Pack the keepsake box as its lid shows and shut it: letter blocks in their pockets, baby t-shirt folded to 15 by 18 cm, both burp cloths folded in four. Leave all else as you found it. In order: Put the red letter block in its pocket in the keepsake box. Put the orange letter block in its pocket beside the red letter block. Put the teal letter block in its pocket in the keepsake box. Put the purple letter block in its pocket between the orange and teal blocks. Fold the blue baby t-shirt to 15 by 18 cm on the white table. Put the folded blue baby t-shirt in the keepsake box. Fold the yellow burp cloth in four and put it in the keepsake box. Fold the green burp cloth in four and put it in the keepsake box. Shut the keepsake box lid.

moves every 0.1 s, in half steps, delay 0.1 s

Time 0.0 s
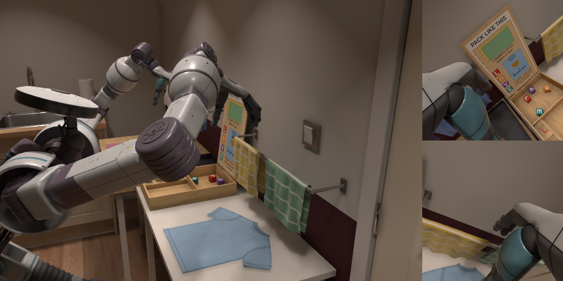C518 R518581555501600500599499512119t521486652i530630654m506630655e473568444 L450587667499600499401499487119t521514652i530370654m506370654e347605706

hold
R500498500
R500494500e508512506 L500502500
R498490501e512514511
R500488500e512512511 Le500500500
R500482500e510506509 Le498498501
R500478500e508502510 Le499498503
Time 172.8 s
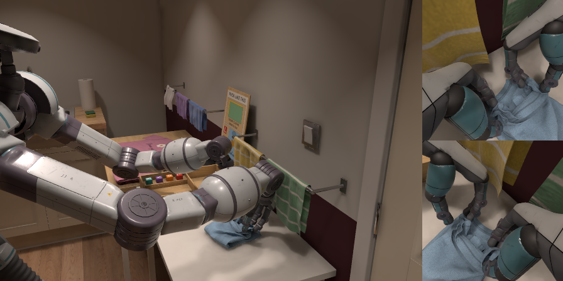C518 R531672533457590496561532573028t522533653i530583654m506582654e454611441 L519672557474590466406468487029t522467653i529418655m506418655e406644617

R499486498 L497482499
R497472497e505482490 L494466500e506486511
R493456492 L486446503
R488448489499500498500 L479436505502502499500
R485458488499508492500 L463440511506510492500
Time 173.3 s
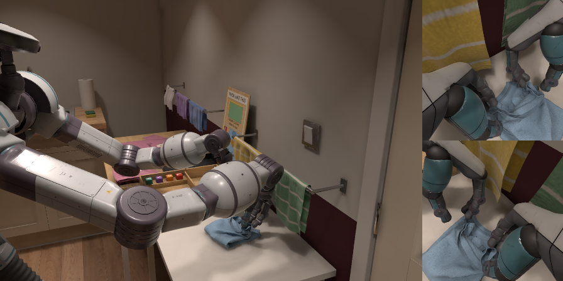C518 R530665532457590496561532573028t522533653i530582654m506582654e454608439 L517664558475590466406469487029t522467653i529418655m506418655e406642619

R482470491501516485500 L451452517509518484500
R480480490500520481500 L439462525511520483500
R478480493499518479500 L435464527511522483500
R480482492501518478500 L436468529511522482500
R480486492502520480500 L437470531511522482500
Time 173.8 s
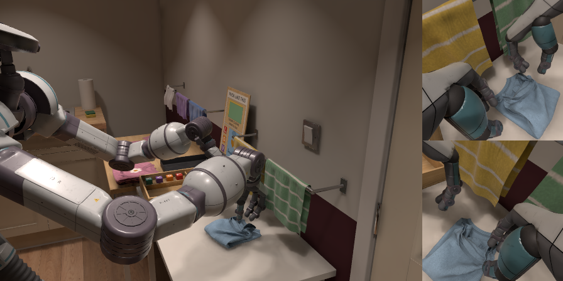C518 R526658530470595500573523564028t522533653i530582654m506582654e451607425 L505653563483596477402482498029t522467653i529418655m506418655e398641631

R478486491500522483500 L438472534508516487500
R478488493501522485500 L440474540503508490500
R480490492501522485500e486500467 L442482548499504492500
R481490494502522487500 L444484551500502494500
R483490495502522489500 L451486547500500494500e439482551
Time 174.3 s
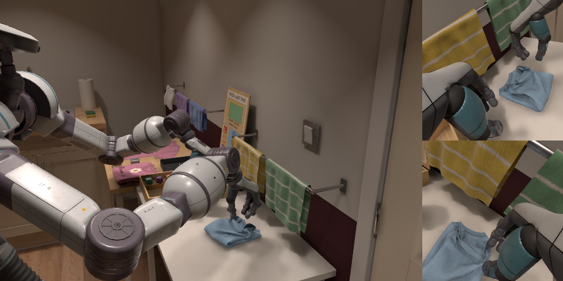C518 R521655528488599506588508546028t522533653i530582654m506582654e446608413 L487646574494599484401496509029t522467653i529418655m506418655e382639646

R486494496501518491500 L460486537498500494500
R490498495499514492500 L469492528
R493498498500510494500 L479496520499500498500
R497500499 L491498511
L497500503
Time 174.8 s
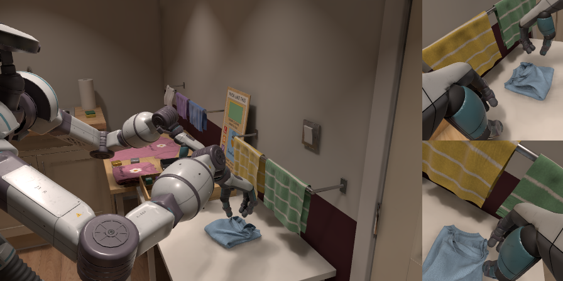C518 R519653527497600508594500534028t522533653i530582654m506582654e443610410 L479643582499599483400500509029t522467653i529418655m506418655e368636655

L500500500
hold
hold
hold
hold
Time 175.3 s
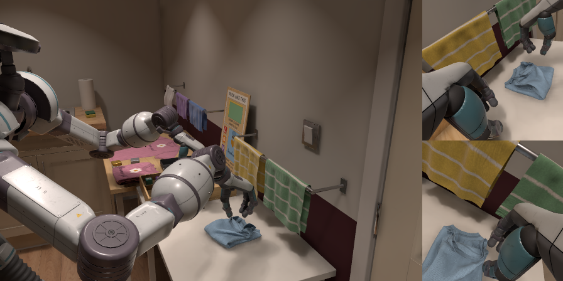C518 R519653527497600508594500534028t522533653i530582654m506582654e443610410 L479643582499599483400500509029t522467653i529418655m506418655e368636656

R498504505500502500500t500497500i500503500m500503500
R498506511497506499500t500494500i500506500m500507500
R498510518497508499500t500491500i500509500m500510500
R497510522497510499500t500489500i500510500m500511500
R495514523497510499500t500489500i500511500m500511500
R496512525495510498500t500489500i500511500m500510500
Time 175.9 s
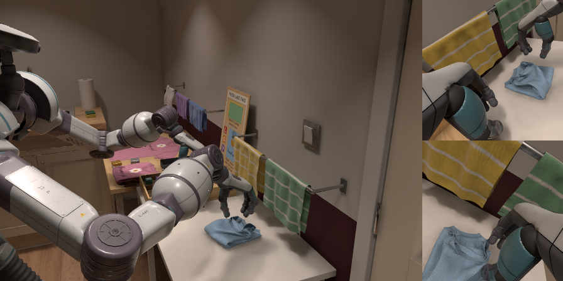C518 R518655530498600507596500529046t521525653i530591654m506592655e444612413 L479643582499599483400500509029t522467653i529418655m506418655e368636656

R497512522495510498500t500489500i500511500m500510500
R496512525497510497500t500488500i500511500m500511500
R495516523497510499500t500488500i500511500m500511500e507504527
R495514523497510499500t500488500i500511500m500511500
R496514520495510498500t500489500i500511500m500511500
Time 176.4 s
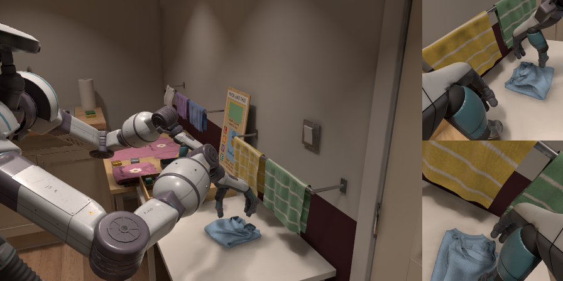C518 R517658536500600504598500520082t521507653i530609655m506609655e446614421 L479643582498599483400500509029t522467653i529418655m506418655e368636656

R496518518495510498500
R496520518497508499500
R497520516498506501500
R496524512
R497524510497502499500
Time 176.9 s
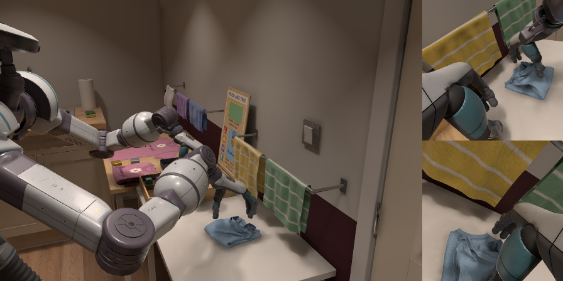C518 R516663541501600501599499512104t521496653i530620655m505620655e447617428 L479643582499599483400500509029t522467653i529418655m506418655e368635656

R498526505
R499524504499502498500
R499526503500502500500
R499526503e499506503
R498522501
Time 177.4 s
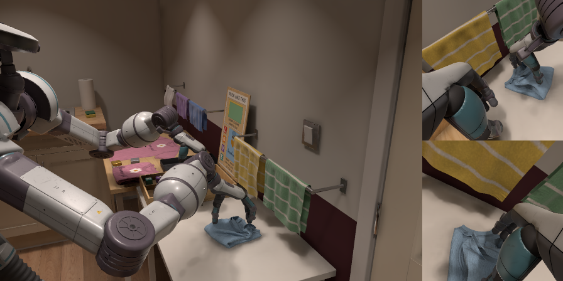C518 R516670542501600500599499510104t521496653i530620655m505620655e446620430 L479643582499599483400500509029t522467653i529418655m506418655e368635656

R500518500
R500514500
R500510500
R500506500
hold
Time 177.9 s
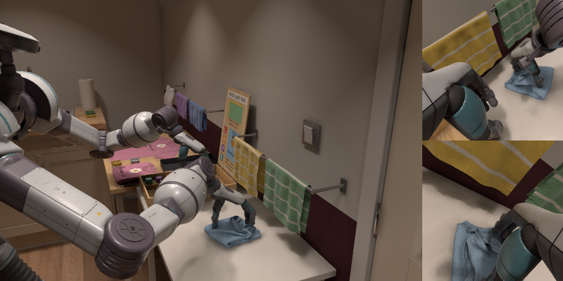C518 R516674543501600500599499510104t521496653i530620655m505620655e446622431 L479643582499599483400500509029t522467653i529418655m506418655e368636656

hold
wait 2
R502502499
hold
R500504500
R500504500
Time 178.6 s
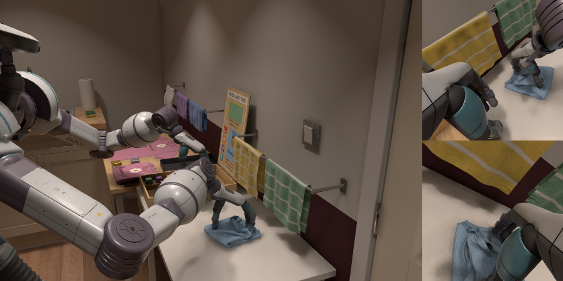C518 R516675542501600500600499510104t521496653i530620655m505620655e446622431 L479643582499599483400500509029t522467653i529418655m506418655e368636656

R500504500
R500504500
R500504500
R500504500
R500504500
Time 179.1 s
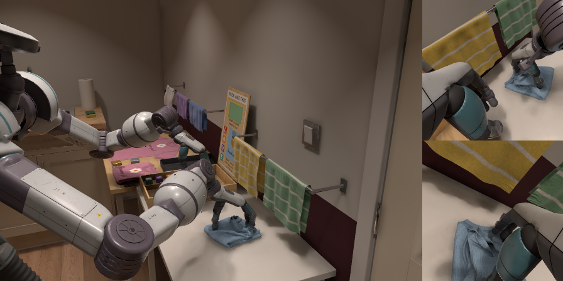C518 R516676542501600500600499510104t521496653i530620655m505620655e446622431 L479643582499599483400500509029t522467653i529418655m506418655e368636656

R498504501
R498504501
R500504500
R500506500
R500504500
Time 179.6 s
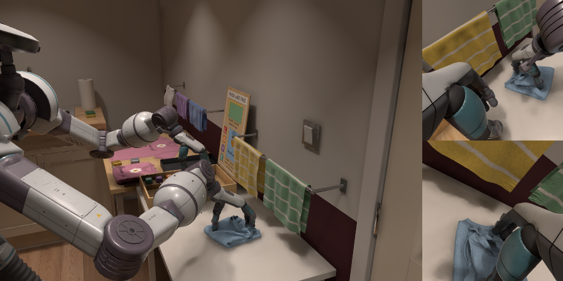C518 R516677542501600500600499510104t521496653i530620655m505620655e445623431 L479643582499599483400500509029t522467653i529418655m506418655e368636656

hold
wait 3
R500502500
R500504500
R500504500
R500504500t501500500
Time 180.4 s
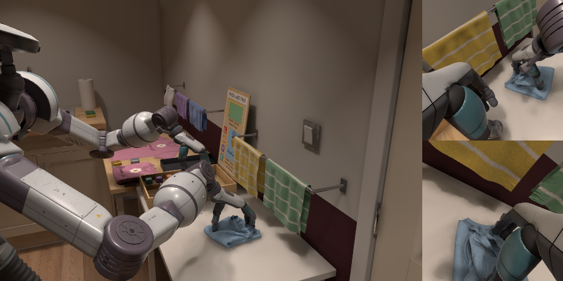C518 R516677542501600500599499510104t521496653i530620655m505620655e445623431 L479643582499599483400500509029t522467653i529418655m506418655e368636656

R500504500
R500506500
hold
hold
R500502500
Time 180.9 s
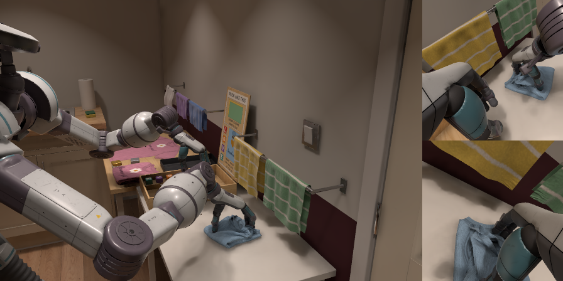C518 R516678542501600500599499510104t522495653i530620655m505620655e445624431 L479643582499599483400500509029t522467653i529418655m506418655e368636656

R500504500
hold
hold
R500504500
hold
hold
Rt500501500
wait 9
Rt500501501
hold
hold
hold
Rt500499500
Rt500502500i500498500m500499500
Rt500506501i500495501m500498500
Rt500508501i500494501m500497500
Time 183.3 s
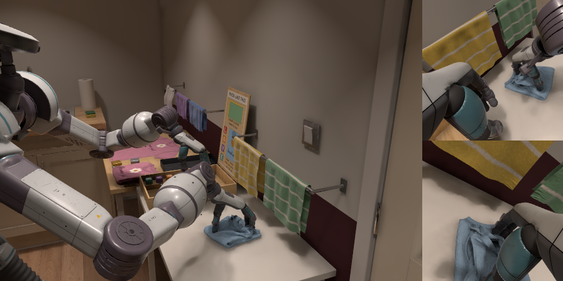C518 R516679543500600500600500510102t521496654i530619655m505620655e445624431 L479643582499599483400500509029t522467653i529418655m506418655e368636656

Rt500507501
Rt501504500i500499500
Rt501501500i500501500
Rt501500500
Ri500502499
Rt500499500
R500504500499498498500
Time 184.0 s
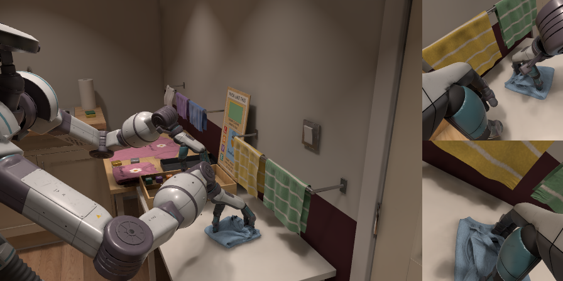C518 R516679543500600500599500510097t521499654i530615655m506617655e445624431 L479643582499599483400500509029t522467653i529418655m506418655e368636656

R499504498499494498500i500501500
R497504499499488498500
R495504498500484500500t500499500
R493504498500480500500
R492504496502476499500
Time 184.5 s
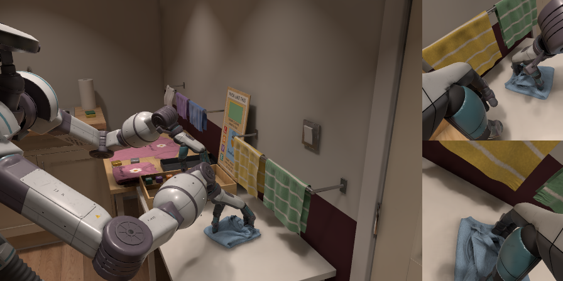C518 R515679543501600500599500516099t521498654i530617655m505617655e445623430 L479643582499599483400500509029t522467653i529418655m506418655e368636656

R493504498502476499500
R494504496500476500500
R493504498499476498500
R493504498501478497500
R492504496502478499500
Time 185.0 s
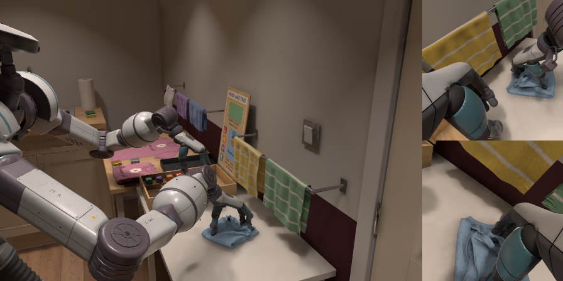C518 R513679542500600500593500538100t522497654i530617655m505617655e444621424 L479643582499599483400500509029t522467653i529418655m506418655e368636656

R494506496502476499500
R495504498502476499500
R495504498500476500500
R492504496500476500500
R492504496502478499500
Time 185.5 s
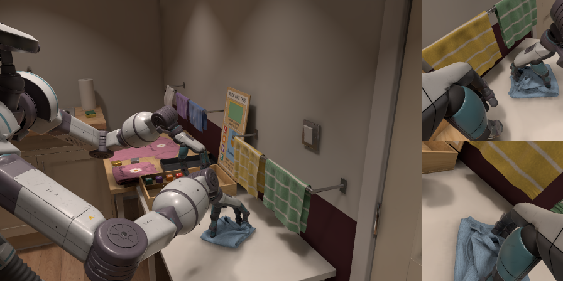C518 R511679542500600500583500556100t522497654i530617655m505617655e444619420 L478643582499599483400500509029t522467653i529418655m506418655e368636656

R493504498502478499500
R493504498502476499500
R495504498502476499500
R494504496502478499500
R494506496502478499500
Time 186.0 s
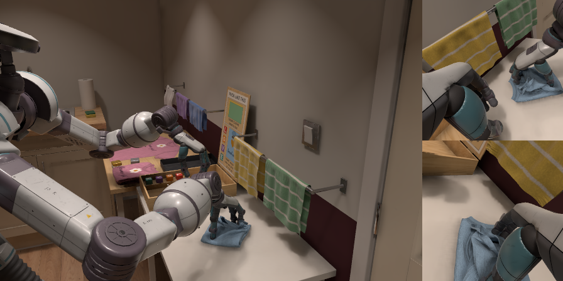C518 R509679542500600500570500572100t522497654i530617655m505617655e444616418 L478643582499599483400500509029t522467653i529418655m506418655e368636656

R495506498500480500500
R497504497500482500500
R497504499502486499500
R499504498502492499500
R499504498502496499500
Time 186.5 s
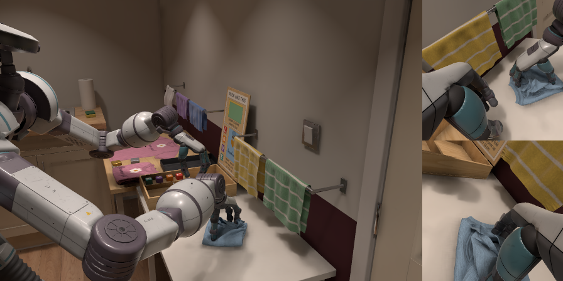C518 R508679541500600500557500582100t522497654i530617655m505617655e445614416 L479643582499599483400500509029t522467653i529418655m506418655e368636656

hold
hold
R500504500
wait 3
R499504498499496498500
R497504499499490498500
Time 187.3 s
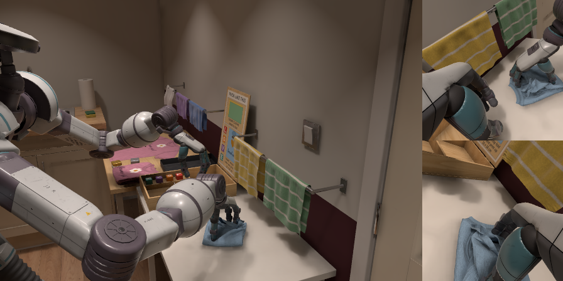C518 R508679541500600500555500583100t522497654i530617655m505617655e445614416 L479643582499599483400500509029t522467653i529418655m506418655e368636656

R496504499500482500500
R493504498500474500500
R492504496502468499500
R490504497502466499500
R490504497500466500500
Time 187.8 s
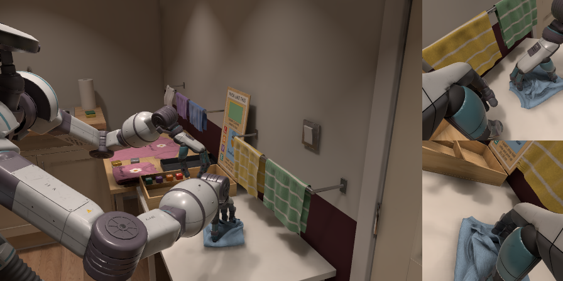C518 R506679541500600499537500593100t522497654i530617655m505617655e445612416 L479643582499599483400500509029t522467653i529418655m506418655e368636656

R491504499500468500500
R491504499501468502500
R490504497501466502500
R492504496503466501500
R492504496502468499500
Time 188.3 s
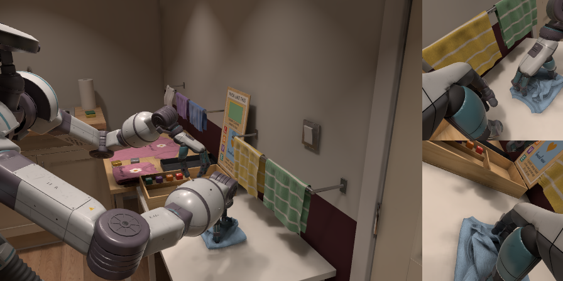C518 R503679541500600499508501600100t522497654i530617655m505617655e446612418 L479643582499599483400500509029t522467653i529418655m506418655e368636656

R491504499500468500500
R489506500501466502500
R491504499501466502500
R490504497503466501500
R491504499502466499500
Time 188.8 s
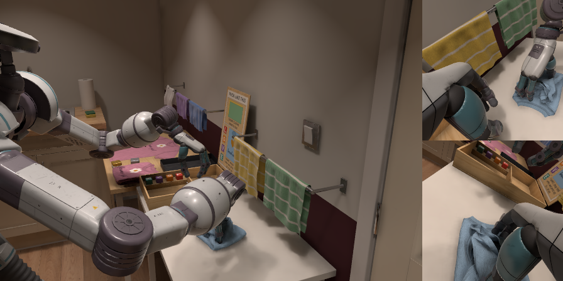C518 R501679540501600499479501598100t522496654i530617655m505617655e448613422 L478643582499599483400500509029t522467653i529418655m506418655e368636656

R491506499500468500500
R491504499501468502500
R491504499501466502500
R489504500501466502500
R491504499501466502500
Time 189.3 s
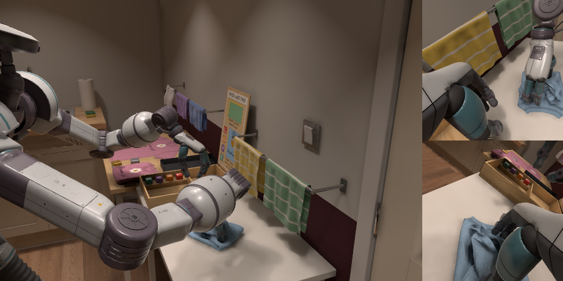C518 R498679540501600499451501587101t522496654i530617655m505617655e449614428 L478643582499599483400500509029t522467653i529418655m506418655e368636656

R490504497501466502500
R491504499501466502500
R491504499501468502500
R491504499501468502500m500501500
R489504500500466500500
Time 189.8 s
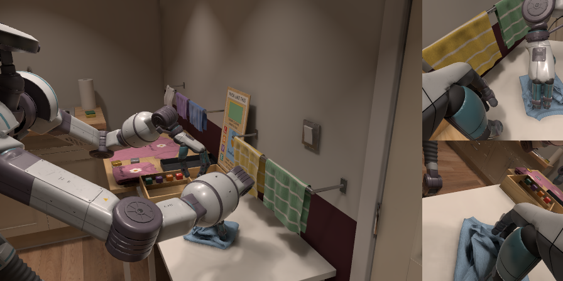C518 R496679539501600500428501569101t522495654i530617655m505617655e451613435 L478643582499599483400500509029t522467653i529418655m506418655e368636656

R491504499500466500500
R491504499501466502500
R489504500501466502500
R489504500501466502500
R489504500501466502500
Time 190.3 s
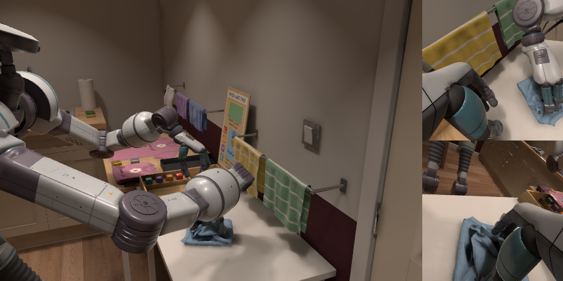C518 R493679539502600500411501545101t522495654i530617655m505618655e453612442 L479643582499599483400500509029t522467653i529418655m506418655e368636656

R489504500499468503500
R491504499499468503500
R492504501501468502500
R492504501501472502500
R493504498499478503500
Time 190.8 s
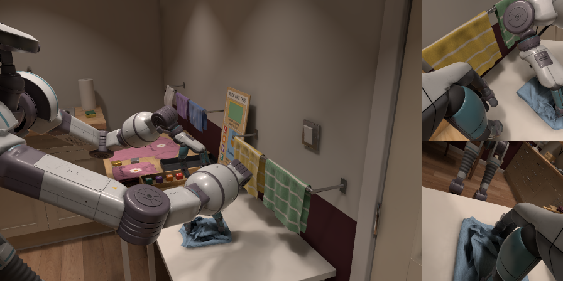C518 R490679538501600501402501518102t522495654i530617655m505618655e454611448 L479643582499599483400500509029t522467653i529418655m506418655e368636656

R495504498499482503500
R496504499501488502500
hold
hold
hold
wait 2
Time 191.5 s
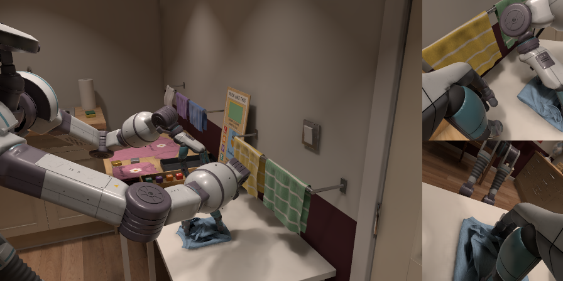C518 R489679538501600501400501507102t522495653i530617655m505618655e455611450 L479643582499599483400500509029t522467653i529418655m506418655e368636656

R500488500499498503500t500504500i500499500m500499500 Lt500503500i500497500m500497500
R500470500t500513501i500493501m500496500 L502502499t500504500i500496500m500496500
R501450502t500523501i500487501m500493500 L504502499t500503500
R502438499499500503500t501529500i500482500m500490499e511470494 L506504498
R507440495499506503500t501524498i500484499m500490499 L505506496
R508460493499510503500t499487499i500508499m500499500 L505506496
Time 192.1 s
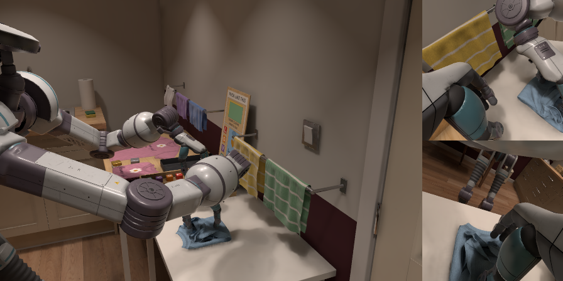C518 R489670538500600500400500507070t522517655i530604656m505611654e456607449 L479643582499599483400500509036t521470653i529414655m506414655e368636656

Rt499482499i500510499m500500501
Rt499487500i500505500m500497501
Rt500503499i500494500m500492500
Rt500509500i500490500m500490500
R500498500t500511500i500489500m500489500
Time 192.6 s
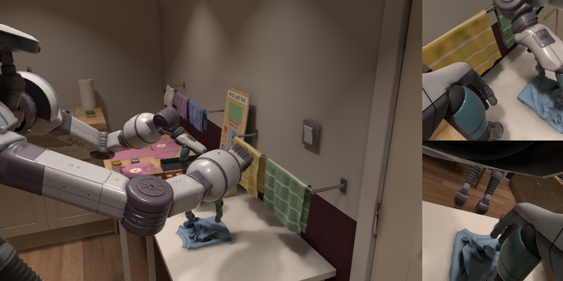C518 R490665537499600500401499511075t521510653i530606655m505605655e457605448 L480644582498599483400500509036t521470653i529414655m506414655e369636655

Rt500511500i500489500m500489500
R500500500t500510500i500489500m500489500
Rt500509500i500495500m500495500
Rt500502500i500496500m500497500
Rt500503500i500498500
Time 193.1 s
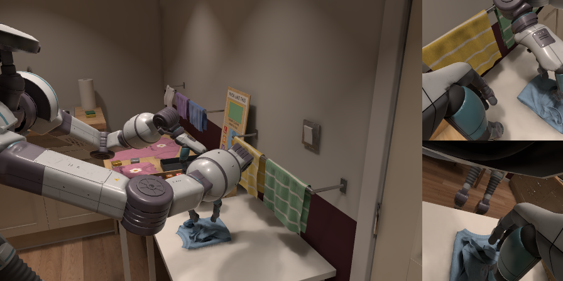C518 R490664537499600500401499511042t522525653i530589655m506588655e457605448 L480644582499599483400500509036t521470653i529414655m506414655e369636655

R502500499500504500500t500507499i500493499m500496499
R505498496500512500500t500502500i500499500m500499500 L502502499
R507494491500520500500 L505504496
R509492489498530501500 L507504495
R511492488498534501500 L507504495
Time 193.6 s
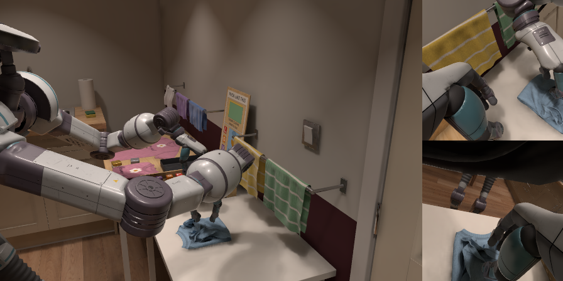C518 R491664536499600499402499519034t522531653i530585655m506585654e457605446 L480644582499599483400500509036t521470653i529414655m506414655e369637655

R513490489498536501500 L505504496
R513490489500536500500e493500462 L505506496
R512492487501536502500e493498460 L508506497
R512492487501538502500 L508506497
R512490487498538501500 L507504495
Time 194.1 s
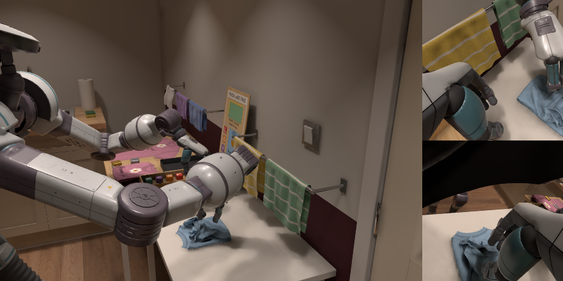C518 R494662534498600498411499546035t522530653i530586655m506586655e455605437 L482646581499599483400500509036t521470653i529414655m506414655e370637653

R512490487498536501500 L504504494
R512490487500536500500 L505504496
R512492487500536500500 L507506495
R512492487500536500500 L507506495
R513494489498536501500e489496463 L507506495
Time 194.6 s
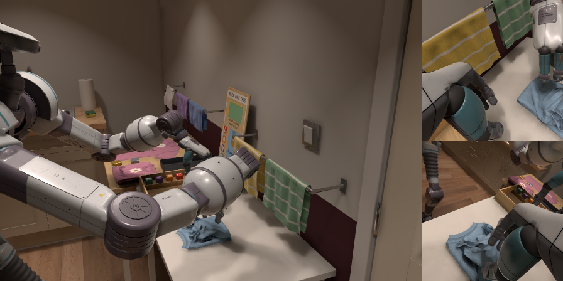C518 R498659530497600498435500576035t522530653i530586655m506586655e452606427 L484647579499599483400500509036t521470653i529414655m506414655e372638652

R513494489498536501500e489494463 L508506497
R514492491500536500500e488496464 L508506497
R514496491501536502500e486500467 L507506495
R514498493501536502500e487500469 L509506495
R514498493501536504500 L509506495500498500500
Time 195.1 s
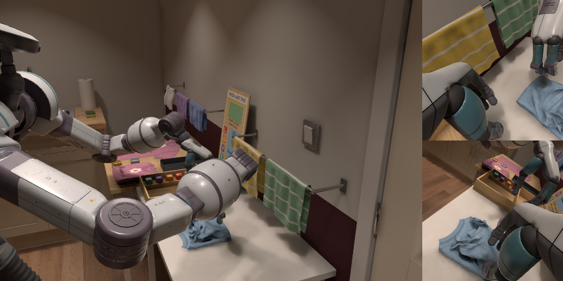C518 R501657528495600498460500592035t522530653i530586655m506586655e449605418 L485648579498599483400500509036t521470653i529414655m506414655e373639651

R513498494501536504500 L507506495
R513498494501536504500 L507506495498498501500
R511498494501536504500 L507506495
R513500495499536504500 L507506495499498503500
R513500495499536504500 L507506495
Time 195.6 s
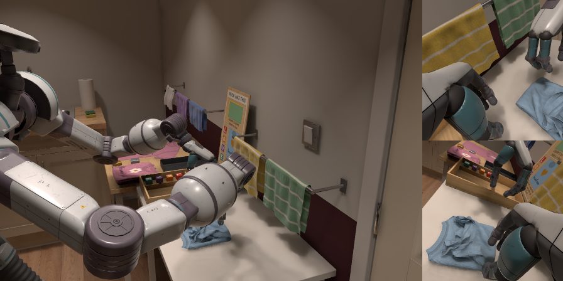C518 R504657526491600500493499600035t522530653i530586655m506586655e446606411 L488650577498598482400500508036t521470653i529414655m506414655e374640649

R513502495501536504500e490492476 L509506495
R513502495501536504500 L509508495500498500500
R513500495501536504500 L509506495
R513502495501536504500 L507508495498498501500
R513502495499536503500 L507506495
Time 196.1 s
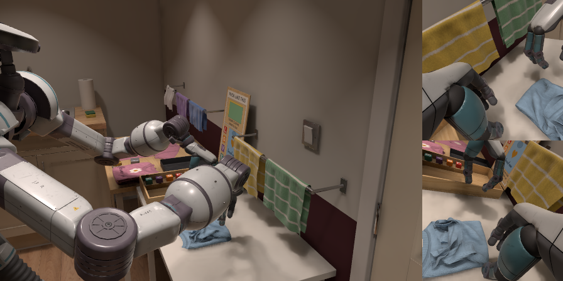C518 R508657525487599504526499597035t522530653i530586655m506586655e443604406 L490652576497598482400499507036t521470653i529414655m506414655e376641647

R513502495499536503500 L509506495500498500500
R513502495501536504500 L509506497501498502500
R513502495501536504500 L509506495
R513502495499536504500e499494490 L509506495498498501500
R511500496499534504500e499492492 L507506495
